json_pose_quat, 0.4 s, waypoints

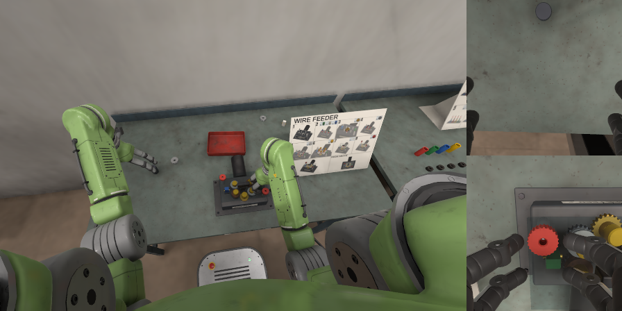R 368 -174 126, 0 0 -100, -1 100 0, 36, tips 18 -26 147, 18 26 146, -18 25 146, -18 -25 146. L 468 311 221, 0 0 -100, 0 -100 0, 126, tips 18 74 147, 18 -74 147, -18 -74 147, -18 74 147. Base. Head -8 58. Camera 101 -9 823, 52 -7 -85, -14 -99 0
{"right": {"position": [0.368, -0.174, 0.126], "rotation": [0.001, -0.005, 1.000, 0.000], "gripper": 0.036, "thumb": [0.018, -0.026, 0.147], "index": [0.018, 0.026, 0.146], "middle": [-0.018, 0.025, 0.146], "ring": [-0.018, -0.025, 0.146]}, "left": {"position": [0.468, 0.311, 0.221], "rotation": [0.001, 1.000, 0.000, 0.000], "gripper": 0.126, "thumb": [0.018, 0.074, 0.147], "index": [0.018, -0.074, 0.147], "middle": [-0.018, -0.074, 0.147], "ring": [-0.018, 0.074, 0.147]}, "base": [0.000, 0.000, 0.000], "head": [-0.141, 1.012]}

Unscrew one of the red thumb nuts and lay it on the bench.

{"right": {"position": [0.365, -0.184, 0.126], "rotation": [0.000, 0.289, 0.957, -0.001], "index": [0.018, 0.025, 0.146], "middle": [-0.018, 0.026, 0.146], "ring": [-0.018, -0.026, 0.146]}, "head": [-0.143, 1.009]}
